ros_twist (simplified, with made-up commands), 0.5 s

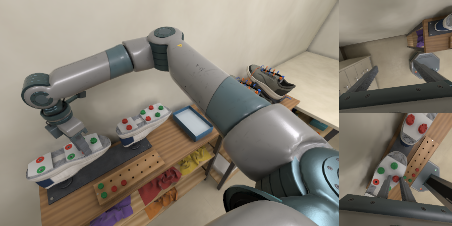R 551 48 176, 0 -1 -100, -92 -40 1, 31. L 427 534 295, 0 0 -100, 0 -100 0, 128. Base. Head -33 44. Camera 124 -42 654, 60 -40 -69, -55 -83 0

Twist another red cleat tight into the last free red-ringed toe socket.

right_twist: {linear: {x: -0.069, y: -0.027, z: 0.048}, angular: {x: 0.01, y: 0.00, z: 0.69}}
right_gripper: {position: 0.031}
left_twist: {linear: {x: 0.000, y: 0.000, z: 0.000}, angular: {x: 0.00, y: 0.00, z: 0.00}}
left_gripper: {position: 0.128}
cmd_vel: {linear: {x: 0.000, y: 0.000}, angular: {z: 0.000}}
head: {pan: 0.00, tilt: 0.00}
